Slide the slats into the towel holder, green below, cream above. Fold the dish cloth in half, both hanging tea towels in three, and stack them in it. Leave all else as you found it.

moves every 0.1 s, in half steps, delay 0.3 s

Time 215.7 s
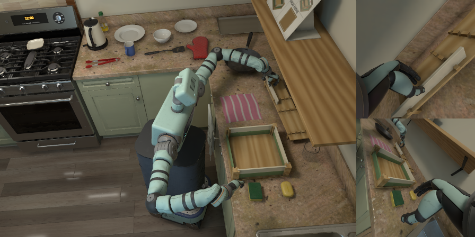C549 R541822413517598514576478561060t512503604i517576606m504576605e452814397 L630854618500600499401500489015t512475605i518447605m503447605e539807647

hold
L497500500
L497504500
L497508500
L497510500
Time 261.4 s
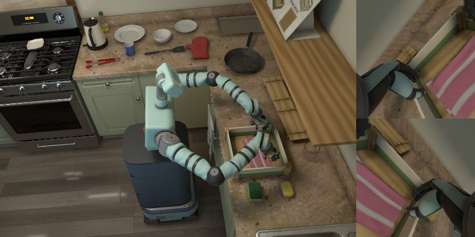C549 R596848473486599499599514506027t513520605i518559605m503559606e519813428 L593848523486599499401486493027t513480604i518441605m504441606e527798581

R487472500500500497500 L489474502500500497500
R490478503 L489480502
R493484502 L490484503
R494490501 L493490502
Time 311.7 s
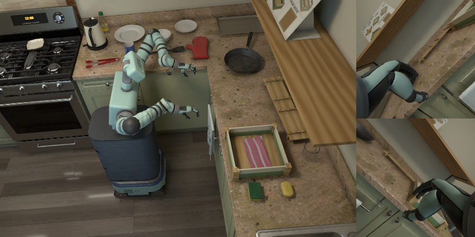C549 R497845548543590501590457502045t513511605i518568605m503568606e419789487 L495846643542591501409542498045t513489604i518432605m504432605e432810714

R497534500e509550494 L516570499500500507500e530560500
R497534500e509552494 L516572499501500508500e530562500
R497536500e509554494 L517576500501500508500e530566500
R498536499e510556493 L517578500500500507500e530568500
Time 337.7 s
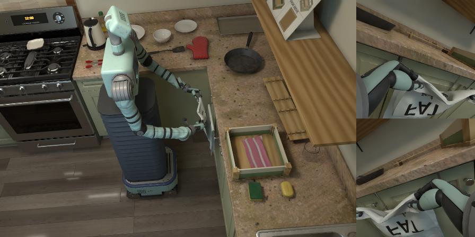C549 R511892579517536592598500481000t513534605i518541605m504540606e416846530 L508892628528536411405500470000t514465605i519456606m505460605e416839681

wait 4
R498488499 L500488500
R501480498e500498477 L503480500
R503472500497500500500e503496460 L503470500503500500500
R504462498e507492448 L504462501
R507454498e513488440 L504454501
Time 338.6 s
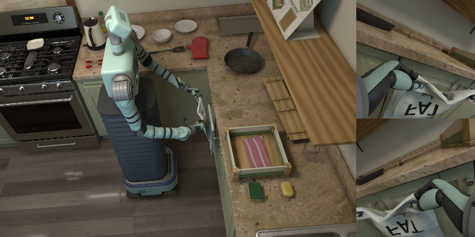C549 R511892579517536592598500481000t513534605i518541605m504540606e416846530 L508892628528536411405500470000t514465605i519456606m505460605e416839682

R507446498500500500500e520484437 L507446500
R507436500e513486450 L509436502503500500500
R509426502498498499500e500496483 L509428502504500501500
R512424501497498500500e489506512 L512426501
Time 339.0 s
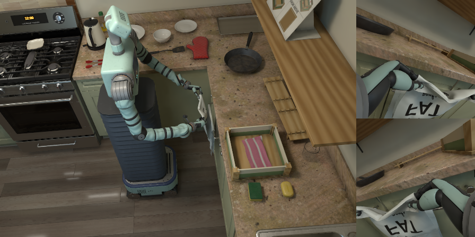C549 R513884579518538591598500481000t513534605i518541605m504540606e418844519 L509884628528537412405500469000t514465605i519456606m505460605e416836687

R513424500e490508523 L513424502503500500500
R514424498497502500500e499506522 L515422504
R518424499497502500500e511502518 L519422502503502500500
R523426500497500500500e522498514 L522426501
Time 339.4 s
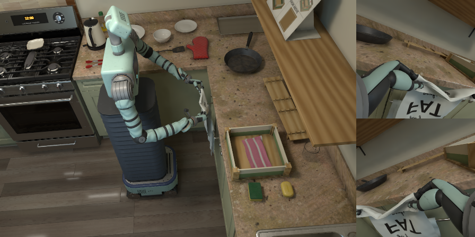C549 R515869579517539590598500482000t513534605i518542605m504540606e418843514 L512869628528539413405500469000t514465605i519456606m505460605e419830696

R526426499e530496513 L524426501502500501500
R527426498497500500500e536494509 L527426500503500502500
R528428499 L529428502
R530430500497500500500 L530428503503500500500
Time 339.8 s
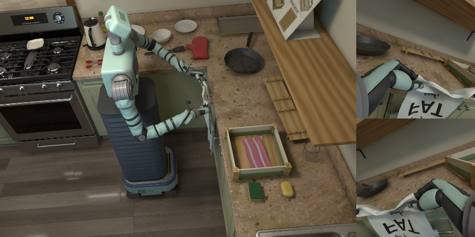C549 R519853579517542589598500481000t513534605i518542605m504540606e421844518 L516853629528541413405500470000t514465605i519456606m505460605e426820704

R530428500 L529428502503500500500
R527428500498500499500 L527428500503502500500
R524426501498500499500 L526426499503502500500
R523426500 L522426501
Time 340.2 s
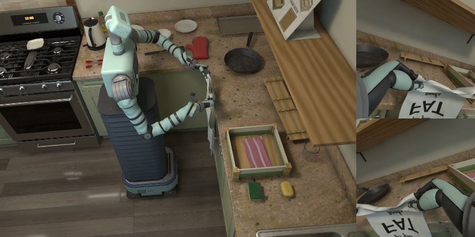C549 R526838579517544588598500481000t513534605i518542605m504540606e430842520 L523838630528543414405500469000t514465605i519456606m505460605e435808709

R520426500497500500500 L519424502502500501500
R517424500 L517424500e525434506
R514422498 L514422498e522434504
R511422498 L511422498e518436503
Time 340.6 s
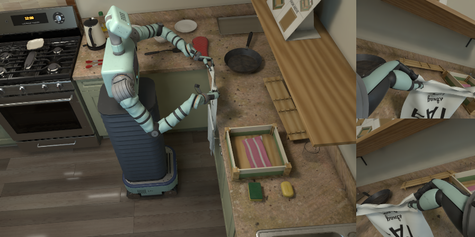C549 R533823580517545588598500481000t513534605i518542605m504540606e441837520 L530823630527545415405500470000t514465605i519456606m505460605e443795711

R510424500 L510424500e514438501
R510424500 L510424500e514438498
R510422500 L510422500
R508424499 L508424499
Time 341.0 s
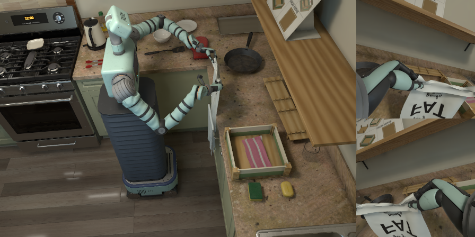C549 R537806580517546587598500481000t513534605i518542605m504540606e452831520 L533806631527545415405500470000t514465605i519456606m505460605e447780713

R508422499 L507420498
R506422499 L506420499
R501422498e537454508 L503422500
R501422498 L500422500
